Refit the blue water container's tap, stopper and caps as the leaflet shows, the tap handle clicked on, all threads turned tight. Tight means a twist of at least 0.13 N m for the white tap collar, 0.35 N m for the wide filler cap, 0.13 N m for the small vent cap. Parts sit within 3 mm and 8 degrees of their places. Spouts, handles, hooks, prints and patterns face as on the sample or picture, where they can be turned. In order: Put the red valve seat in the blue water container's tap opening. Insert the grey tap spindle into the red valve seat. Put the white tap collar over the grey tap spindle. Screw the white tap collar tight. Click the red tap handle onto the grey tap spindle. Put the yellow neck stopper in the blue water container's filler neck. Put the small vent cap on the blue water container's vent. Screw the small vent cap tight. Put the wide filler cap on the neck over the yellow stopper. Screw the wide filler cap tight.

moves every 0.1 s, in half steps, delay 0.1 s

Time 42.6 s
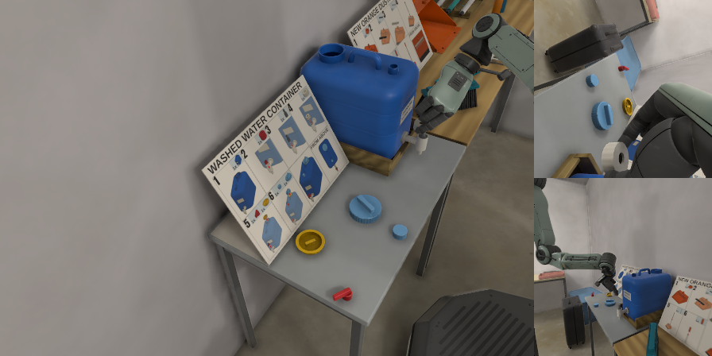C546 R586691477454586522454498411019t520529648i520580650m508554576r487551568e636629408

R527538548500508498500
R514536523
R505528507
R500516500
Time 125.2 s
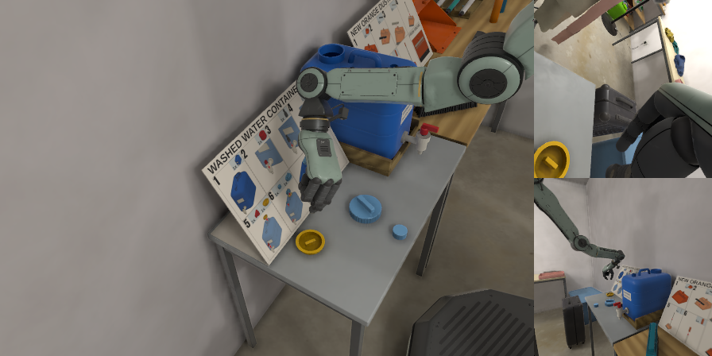C546 R506692414461591485537500407009t520536649i521576650m508553589r487549580e588614416

R500520500e498518500
R500534500e500532500
R500546500e498538502
R500550500e496538501
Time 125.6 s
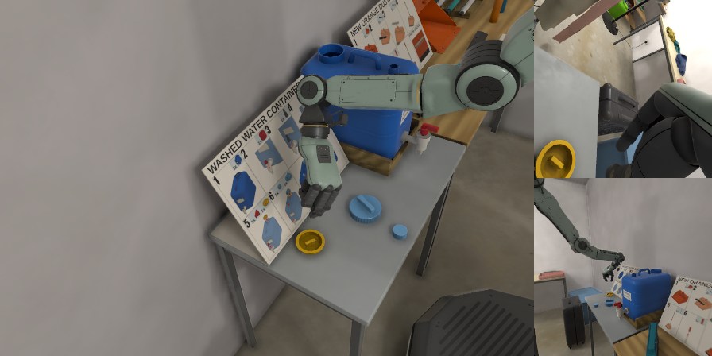C546 R506698414461591485536500407009t520536649i521576650m508553589r487549580e587617416

R500544500e498538502
R500538500e500540500
R500536500e500540500
R502536500e500540500
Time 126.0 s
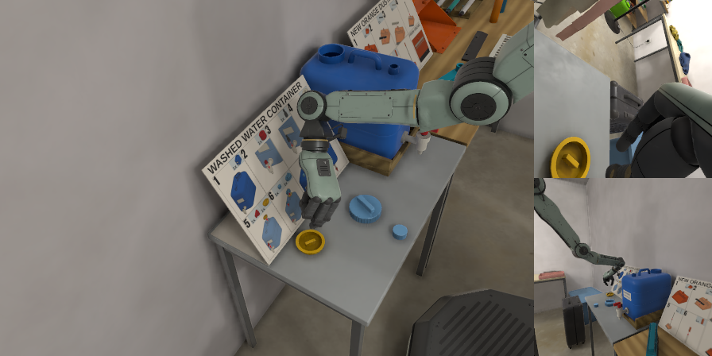C546 R506709414461591484537500407009t520536649i521576650m508553589r487549580e587628416

R500538500e500538500
R500540500e500538500
R500538500e500540500
R500536500e502540500
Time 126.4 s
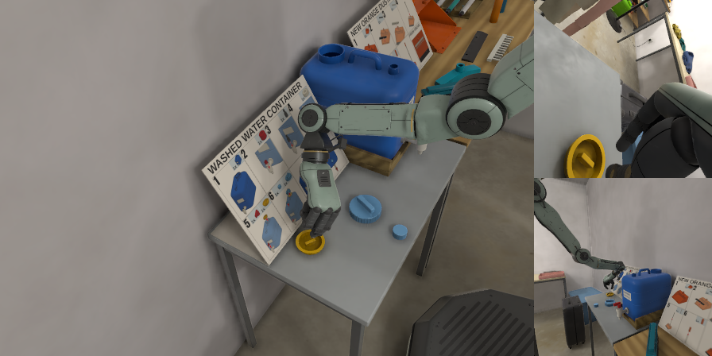C546 R506717414461591485537500407009t520536649i521576650m508553589r487549580e587634416

R500528500e504542499
R500516500e504532499
hold
R500500500
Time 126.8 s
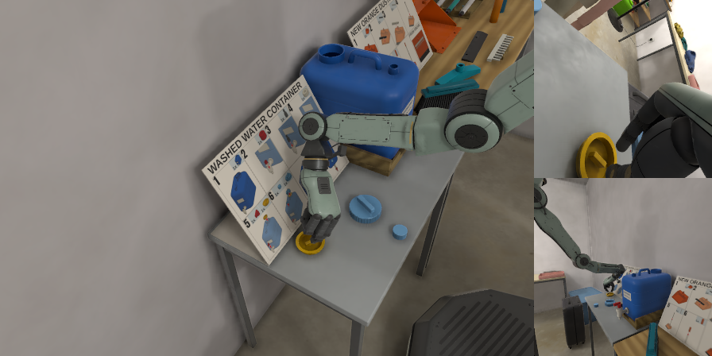C546 R506722414461591485537500407009t520536649i521576650m508553589r487549580e588643416

hold
hold
R500502500
R500510500500494500500
R500520500500490500500
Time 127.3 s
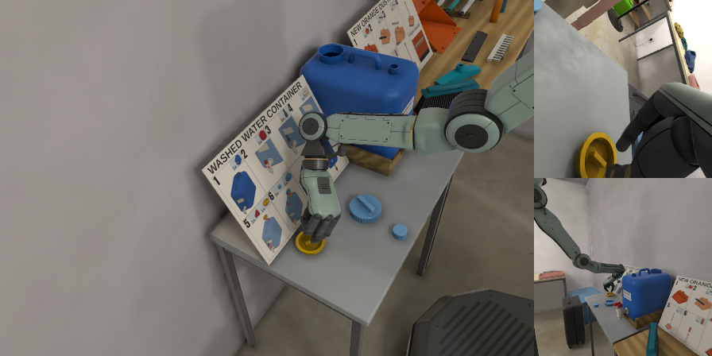C546 R506722414461591485537500407009t520536649i521576650m508553589r487549580e588643416

R498526502500492500500
R500528500t500501500i500497500
R500524500500498500500t500504500i501494500
R502520500t500504500i501494500
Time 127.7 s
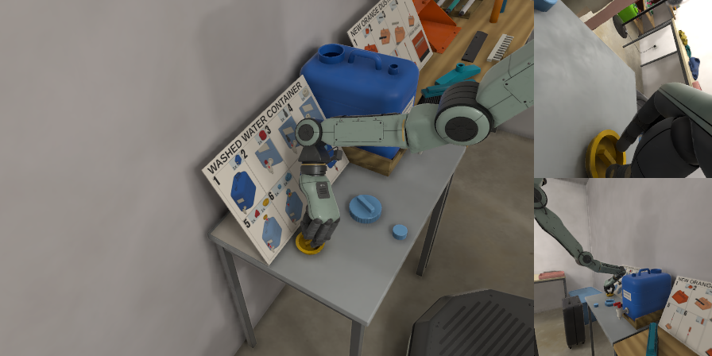C546 R506727414462591482542500409008t520536649i521575650m508553589r487549580e583639418

Rt500504500i501494500
Rt499504500i500494500
Rt499504500i500494500
Rt500504500i501494499
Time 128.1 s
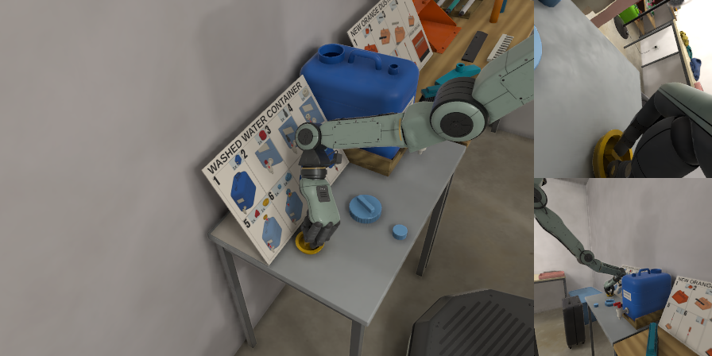C546 R506729414462591482542500409000t520541649i522568651m508553589r487549580e581637419

Rt501505498i501493497r500500499
Rt502510496i502489495m500500496r500500497
Rt502516494i503485494r500500496
Rt502515495m500500496
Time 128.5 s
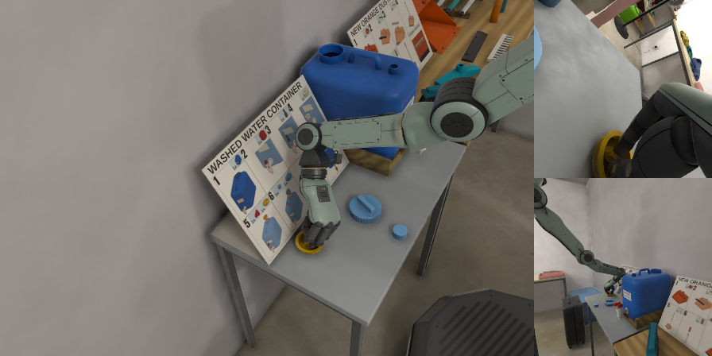C546 R506729414462591482542500409000t519542648i522565650m508553588r487549578e581637419

Rm500500496r500500497
R500490500m500500496r500500497
R500474500m500500496r500500497
R501450506500502500500m500500496r500501497
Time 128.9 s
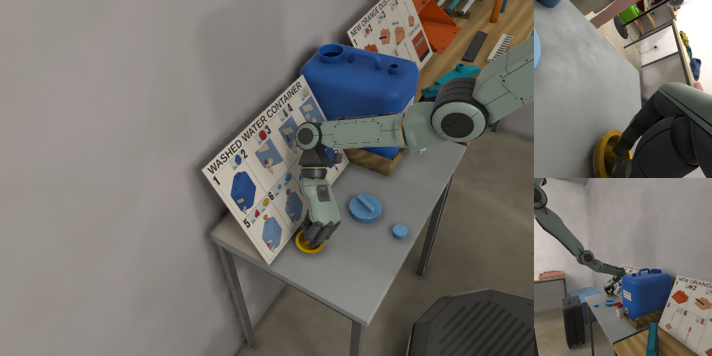C546 R506728414462591482542500409000t519543648i523564650m508553582r487549573e583639418

R503430517500506502500
R506416538498512502500t503514496m500500497r500501497
R509408557497520504500
R510410571497524504500m500501498r500501497
